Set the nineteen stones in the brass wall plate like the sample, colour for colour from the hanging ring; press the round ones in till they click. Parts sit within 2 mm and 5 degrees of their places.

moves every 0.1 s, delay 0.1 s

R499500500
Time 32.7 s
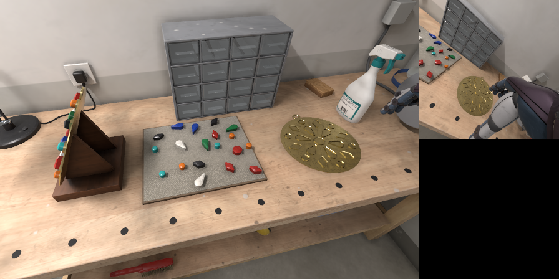C547 R588567319500600500494500600081t513490603i518589604m503590605r489590602l476588586e582493237 E496546

B501501504
B503505513
B506510527
B509515541
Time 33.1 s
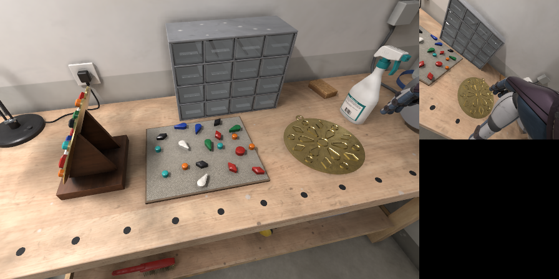C547 R588567319499600500494500600081t513490603i518589604m503590605r489590602l476588586e582493237 E496546

B512519554
B513523564
B515526571
B516528575
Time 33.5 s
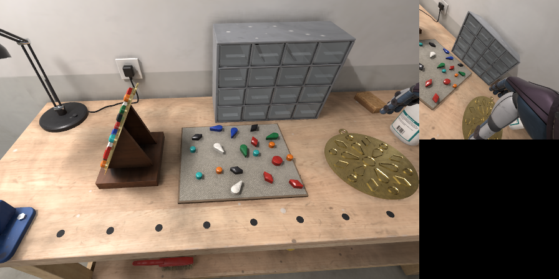C547 R588567318500600500494500600081t513490603i518589604m503590605r489590602l476588586e584493234 E496546

B516529579
B516529580
B515527576
B515526570
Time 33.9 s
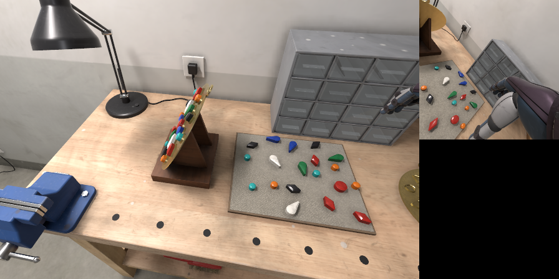C547 R588567318500600500494500600081t513490603i518589604m503590605r489590602l476588586e584493234 E496546

B513523562
B511519553
B509514541
B506510528
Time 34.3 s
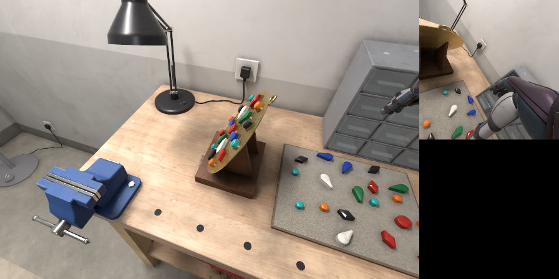C547 R588567318500600500494500600081t513490603i518589604m503590605r489590602l476588586e584493235 E496546

B503504513
hold
hold
R499499499
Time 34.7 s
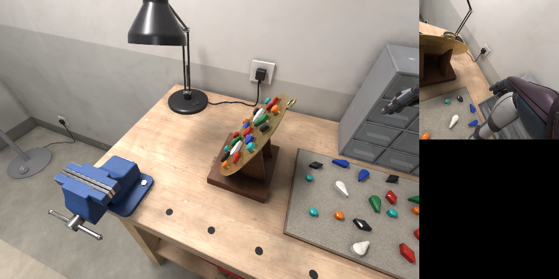C547 R589567319500600500494500600081t513490603i518589604m503590605r489590602l476588586e583493237 E496546

hold
hold
hold
hold
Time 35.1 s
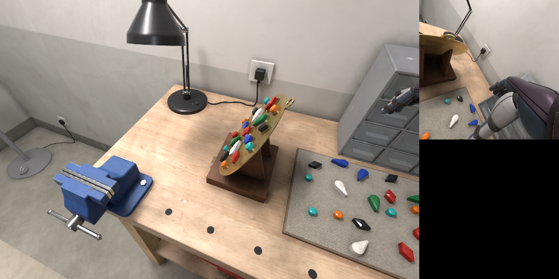C547 R588567318500600500494500600081t513490603i518589604m503590605r489590602l476588586e582493237 E496546

E499500
E486500
E459500
E425500
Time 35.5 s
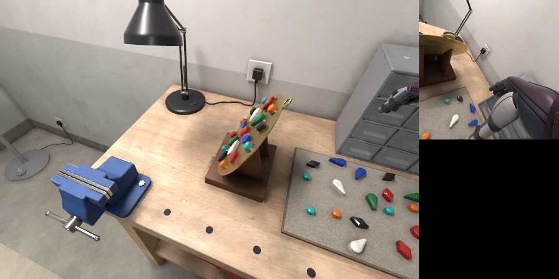C547 R586567321500600500491500600081t513490603i518589604m503590605r489590602l476588586e582493239 E495546

E395500
E381500
E386500
E410500
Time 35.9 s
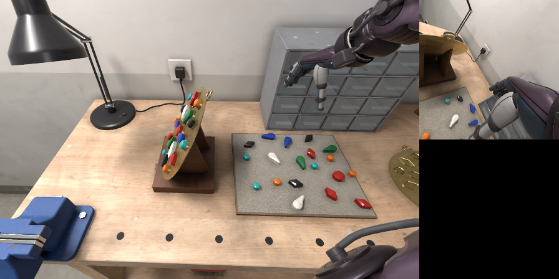C547 R542567348500600500452500588081t513490603i518589604m503590605r489590602l476588586e571493272 E471546

E445500
hold
hold
hold
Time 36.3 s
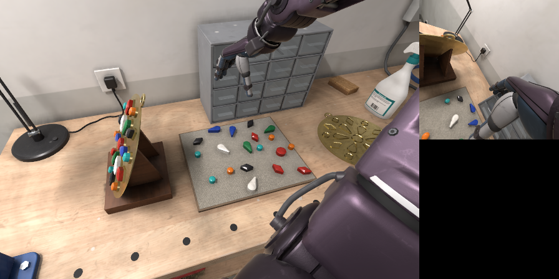C547 R511567355500600500432500574081t513490603i518589604m503590605r489590602l476588586e558493288 E457546

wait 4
Ri499500500m500492500r500497501
Ri497500500m500471494r500480500l501490505
Ri496500500m501453476r501451484l504464503
Ri496500500m502457464r502448462l506447484
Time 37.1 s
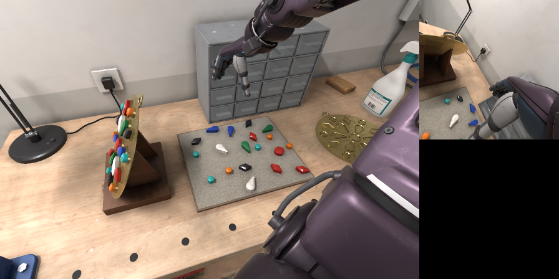C547 R510567355500600500432500573081t513490603i517589604m503580605r489585603l476586587e557493289 E457546

Rm502475466r502465456l505456462
Rr501489470l502480462
Rl501497479
Rm500500495l500501493
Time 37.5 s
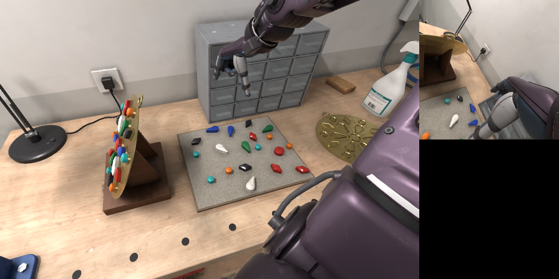C547 R510567355500600500432500573060t513489603i513588604m505537567r491533561l482532558e557493289 E457546

R500501499t500508501i500492501r500501496l500500497
R502507500500499500500t500511501i500488501
R507516501500498501500t500515501i500488501
R514530504501497502500t500512500i500493499
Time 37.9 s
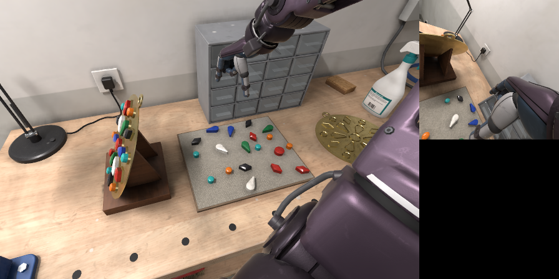C547 R511568355500600500432500573050t513496604i513580606m505537562r491534556l482533550e558493289 E457546

R520543506502498503500t500512500i500493499
R525553507502500503500t500513500i500491499
R527557506501504503500t500505500i500489500
R527558505501508502500t500503500i500495500
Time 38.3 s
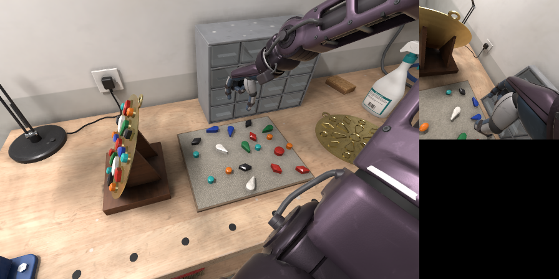C547 R518583358496600501430496571030t513511605i513569605m505537562r491534555l482533550e566502295 E457546

R527557505500511500500t500502500i500496500
R527557505499514497500
R526553505498514496500t500501500i500497500
R523545504498513496500t500507499i500491499m500500499r500500499l501500499
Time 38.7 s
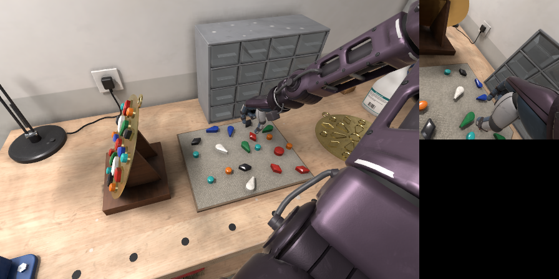C547 R529606360495600502440496580023t513515605i513563605m505537562r491534555l482533550e570514304 E457546

R518535503499511496500t500502500i500499500m500499500r500499500l501500500
R511522502500509497500t500501500i500502500m500500501
R505511501500506498500m500500501r500500501
R501504500
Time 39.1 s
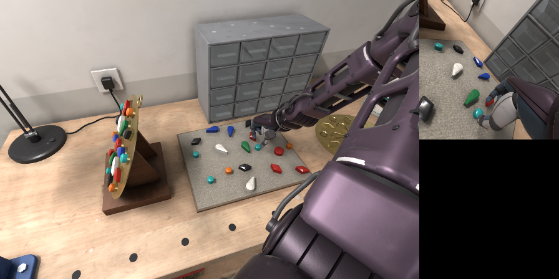C547 R537621361500600500453500588018t513518604i513560605m505536562r491533555l482533550e567521312 E457546

R500501500
hold
hold
hold
hold
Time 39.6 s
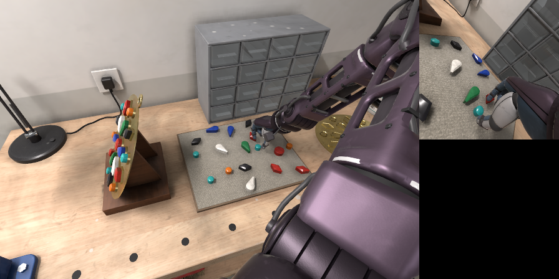C547 R537623362500600500455500589020t513517604i513562605m505537563r491534556l482533550e567521313 E457546

R498499499
R498498499
R498499499
hold
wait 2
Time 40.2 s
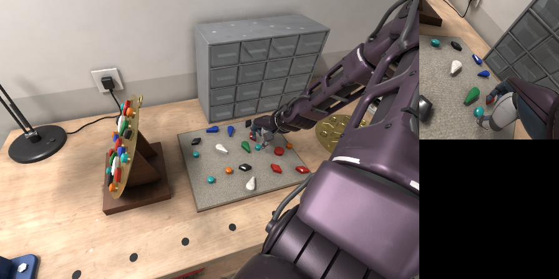C547 R537622361500600500455500589020t513517604i513562605m505537563r491534556l482533550e566521313 E457546

R500505500500500501500t500506500i500496500
R500510500
R500513500i500495500
R500512499t500505500i500495500
R499507499
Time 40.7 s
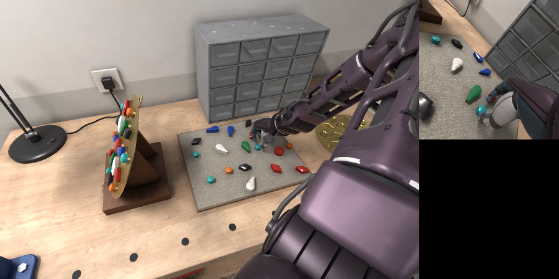C547 R537626362499600500455500589013t513522605i513559605m505537562r491534556l482533550e568524314 E457546

Rt500499500i500495500
Ri500495500
Ri500495500
Ri500495500
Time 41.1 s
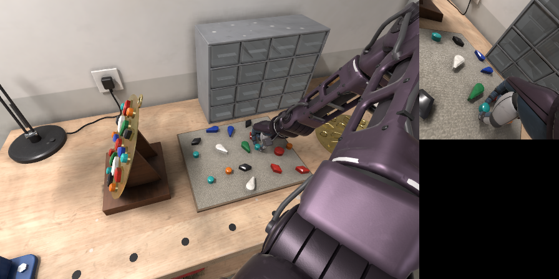C547 R537627362499600500455500589010t513523605i513554606m505537563r491534556l482533550e568526315 E457546

Ri500494500
Rt500506499i500495498r500500499
Rt501513497i502491496m500500497r500500497l500500498
Rt501518495i502487494
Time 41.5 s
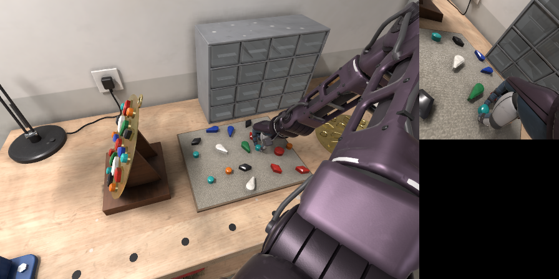C547 R537627362499600500455500589009t513521605i513549606m505537563r491534556l482533550e568526315 E457546

R499496500l501500498
R499489500m500500497r500500498l501500498
R507483503500502500500t502515496r500500498
R521480509499507501500m500500497r500500498l500500498
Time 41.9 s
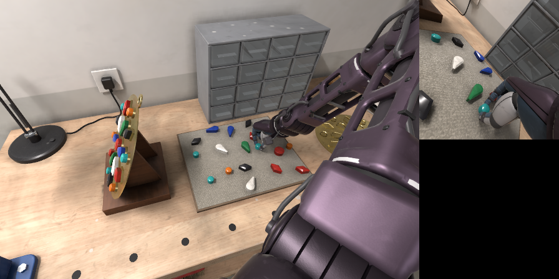C547 R537626362500600500455500589007t512524604i513550605m505537559r492534553l483533548e568524314 E457546

R536482515497509501500
R548486520496509501500m500500497r500500498l500500498
R555491520496508501500
R558493519497507500500
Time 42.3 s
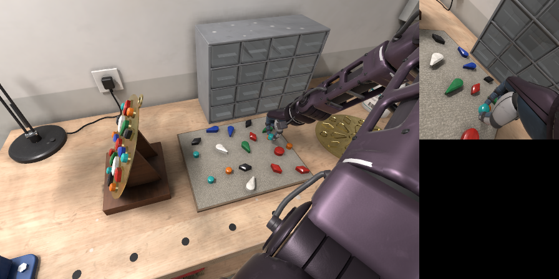C547 R550619367498600497464502593007t512524604i513550605m505537556r492533551l482533546e573522308 E457546

R558496517499505499500m500500498r500501498l500501498
R559498515501505499500
R557503513503505498500
R557506512504506498500
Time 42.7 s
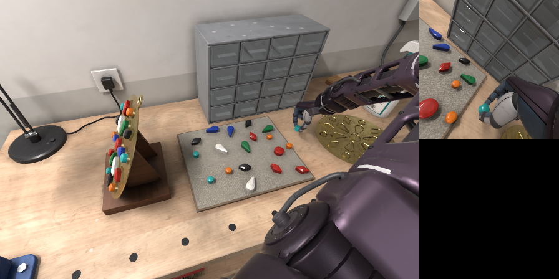C547 R573617374497600495472504596007t512524604i513550605m505537554r492534549l482534544e582531303 E457546

R551509510503506497500m500501499r500501499l500501499
R543510509503506498500
R530510506502505498500
R518508504502504498500
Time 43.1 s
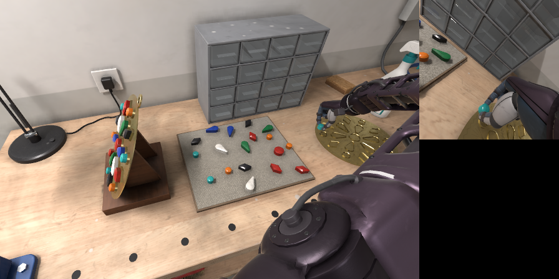C547 R594621379499600499480501598007t512524604i513550605m505538553r492535548l482535543e585541303 E457546

R508505501
hold
R499500500500501500500
hold
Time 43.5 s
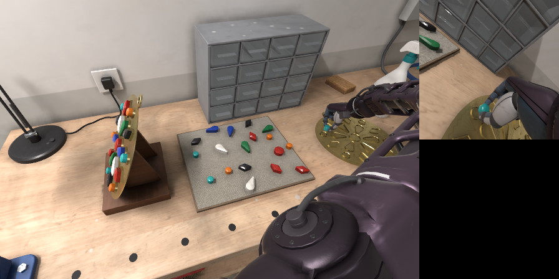C547 R599623380500600500483500599008t512524604i513550605m505538553r492535547l482535542e585545303 E457546

hold
R498505499
R497510499
R498512499
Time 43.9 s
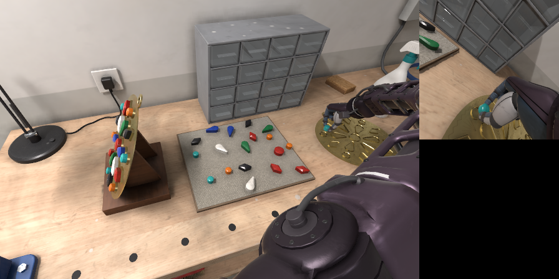C547 R599624380500600500484500599008t512524604i513550605m505538553r492535547l482535542e585545304 E457546

R499509500
R499506500
R498504499
R499502499
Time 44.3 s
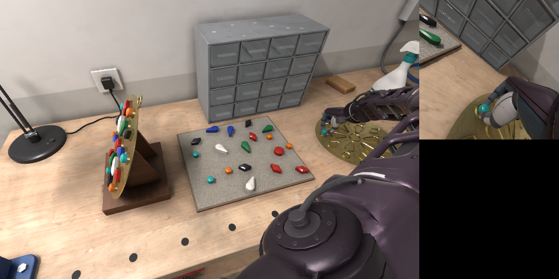C547 R599628380500600500484500599008t512524604i513550605m505538553r492535547l482535542e585548305 E457546

Rt503516495r499501499
hold
hold
Rt501508498i501493498
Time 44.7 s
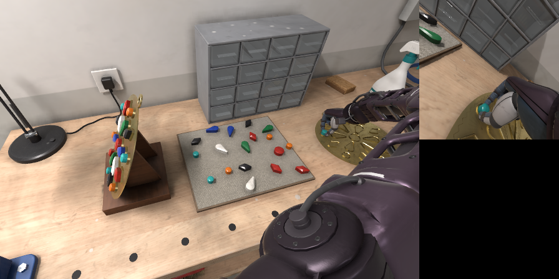C547 R599629380500600500484500599007t513524604i513550605m505538553r491536547l482535542e585549305 E457546

R498499499t499500500i500499500r501499500
Rt500498500i500502500
R498498500t500496500i500504500
R499492500t500490500i500512500m500500502r500500501l500500501
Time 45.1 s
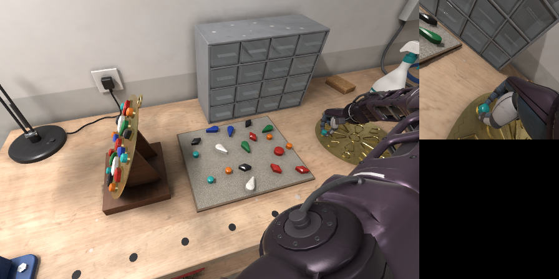C547 R599629380500600500484500599010t513522605i513551605m505538553r492535547l482535542e585548305 E457546

R497484499500499500500t500490500i500513500m500499505r500499505l500499503
R489479492499495500500t500495500i500509500m500499504r500499504l501498505
R477478486498491500500m500500505l500499503
R464482478498487501500m500500505r499501503
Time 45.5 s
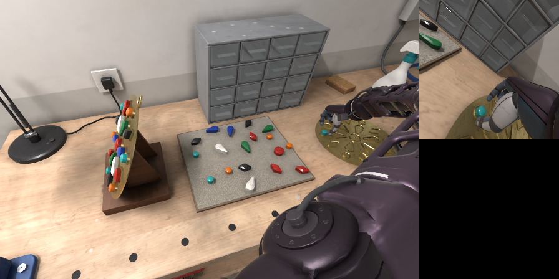C547 R598624379500600500481500598024t513513605i513563605m505537557r492534550l482534545e585544303 E457546

R455487472497485502500r499500503l500500501e505477483
R449492467496483502500m500499503e504479483
R448494465496482502500r500500502e502482486
R446496464497481502500l500500501e501484488
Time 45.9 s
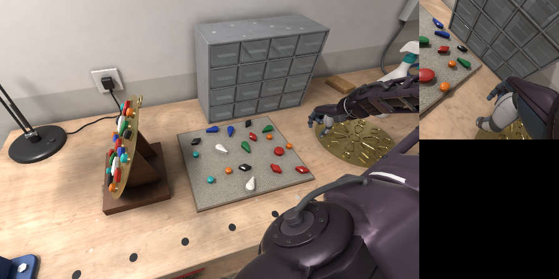C547 R582618369499600496463503593024t513514604i513564605m505537561r491534553l482533547e587534297 E457546

R447497463498481502500r500500502l500500501e501487489
R447498461499480502500l500500501
R448500459500479502500l501500501
R447502458501479501500l501500501
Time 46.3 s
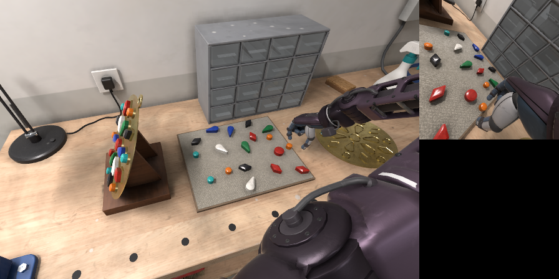C547 R562617354499600493440505580023t513514604i513564605m505536562r491534555l482533548e587527292 E457546

R447504458502480501500
R448506458503480501500l500500501
R450507459504481500500
R455509463503482500500
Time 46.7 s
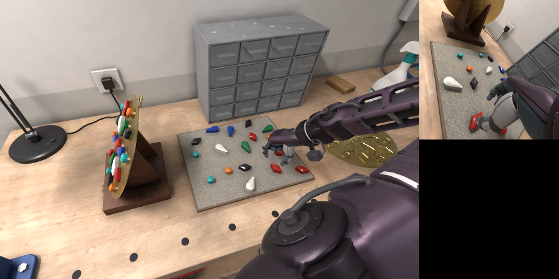C547 R542618338499600496421502561023t513514604i513564605m505536562r491534556l482533549e586524292 E457546

R462509469502485500500
R474508479501489501500
R485506488500492500500
R493503495
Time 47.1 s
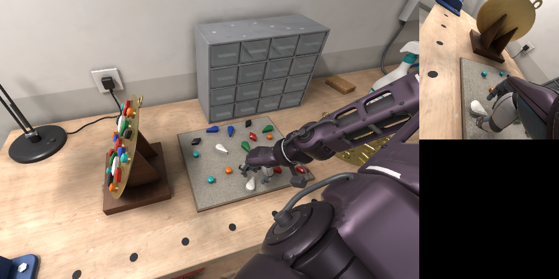C547 R527622326500600500410500543023t513514604i513564605m505536562r491534556l482533550e582524298 E457546

hold
hold
R499500500
hold
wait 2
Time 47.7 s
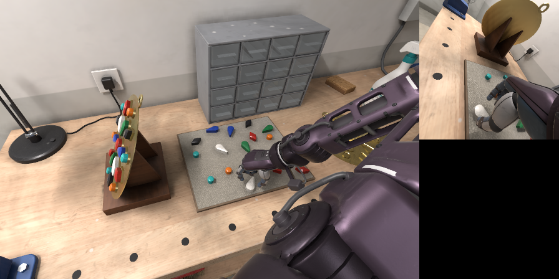C547 R526623325500600500408500540023t513514604i513564605m505536562r491534556l482533550e581524300 E457546

R499500500
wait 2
R499506500501500500500t500505500i500495500
R499511499
R498513499t500505500i500495500
R498511500500501500500t500504500i500495500
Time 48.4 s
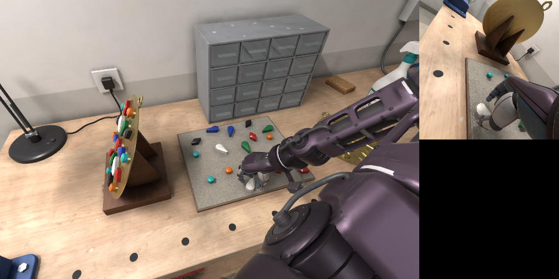C547 R526626325500600500408500540017t513518605i513560605m505536562r491534556l482533550e581526301 E457546

R499507500t500504500i500495500
Rt500504500i500495500
Rt500505500i500495500
Rt500501500i500499500
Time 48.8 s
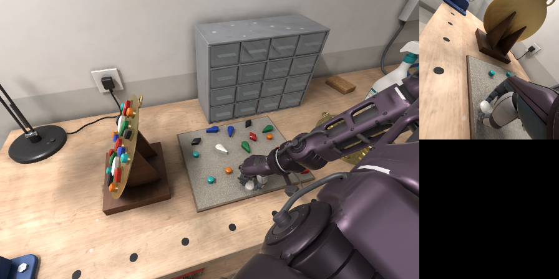C547 R526628325500600500409500541011t513522605i513555606m505536562r491534556l482533550e582529302 E457546

Rt500505499i500493498r500500499
Rt501511497i502488496m500500498r500500497l500500498
Rt501515495i502485494m500500497l501500498
Ri502486495
Rt501516495i502485495m500500497r500500498l501501498
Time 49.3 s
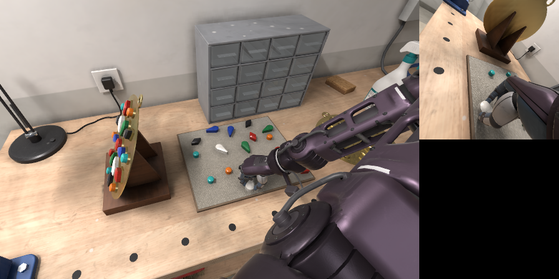C547 R526628325500600500409500541010t513523605i513553605m506536560r491534554l482533548e582529302 E457546

R498495500m500500497r500500498
R498487500r500500498l500500498
R507480506500504500500
R522479516499511500500m500500497r500500498l500500498
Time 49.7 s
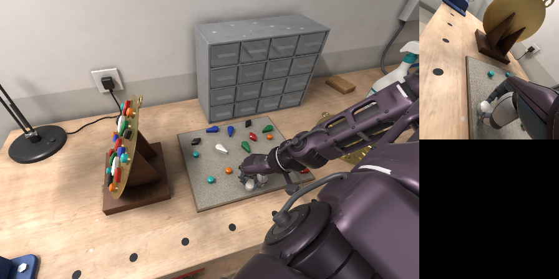C547 R525626325500600500409500541009t513523604i513553605m506537557r491534552l482534546e581527301 E457546

R538482527498518500500
R549486535498521500500
R554490539498521500500m500501498r500501498l500501498e513505479
R556492540497522499500e510507487
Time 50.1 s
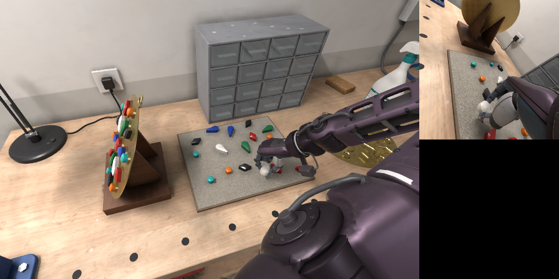C547 R539619334500600498419501558009t513523604i513553605m506537554r492534550l482534544e585523292 E457546

R555494539498523499500e505507496
R556496539498524498500e501505503
R555498538499524498500r500501499
R555499537500524498500
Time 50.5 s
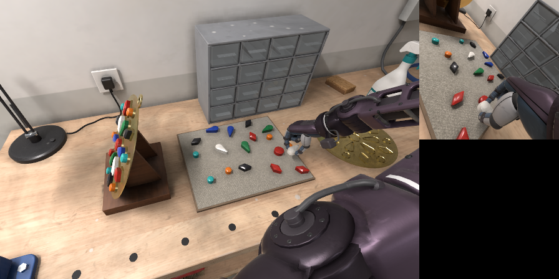C547 R561616350499600495441503580010t513523604i513553605m506538553r492535548l482535543e588526288 E457546

R555501536501525498500
R555503534502526498500
R554506532502527497500
R553508530503527497500
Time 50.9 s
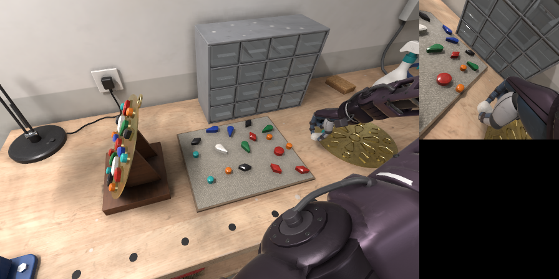C547 R584617364498600495471504596010t513523604i513553605m506538553r492536547l482535543e587529293 E457546

R549511527503525498500
R542512522503522498500
R530512515503517498500
R519510509502512498500
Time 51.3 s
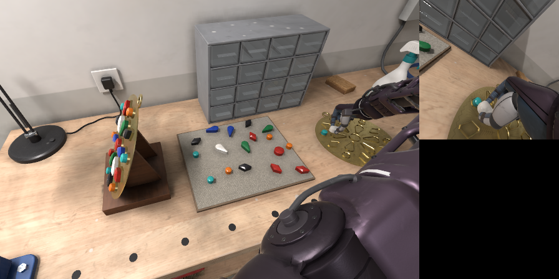C547 R603620375499600498504502600010t513523604i513553605m506538553r492536547l482535543e585537301 E457546

R509507504501507499500
hold
hold
hold
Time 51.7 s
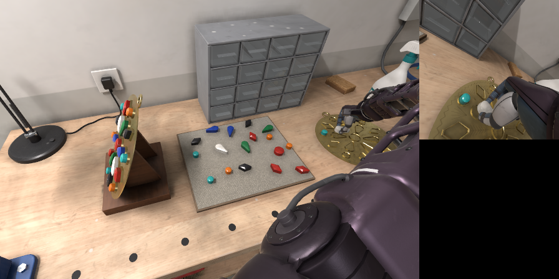C547 R609623377500600500516500599010t513523604i513553605m506538553r492536547l482535543e584541304 E457546

hold
R499500500
R499502500500501499500
R499508500
R499512500
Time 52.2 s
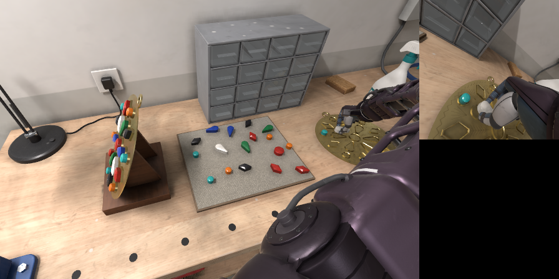C547 R609624378500600500517500599010t513523604i513553605m506538553r492536547l482535543e584541305 E457546

R499512500
R498509500
R497505500
hold
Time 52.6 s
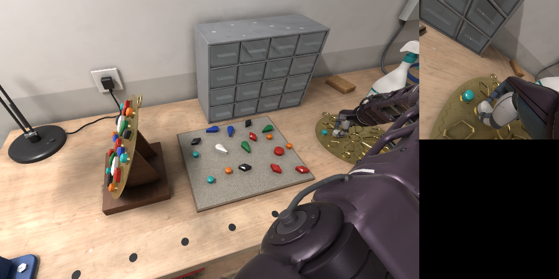C547 R609628378500600500517500599010t513523604i513553605m506538553r492536547l482535543e584545306 E457546

R499501499
R501500499
R500501499
hold
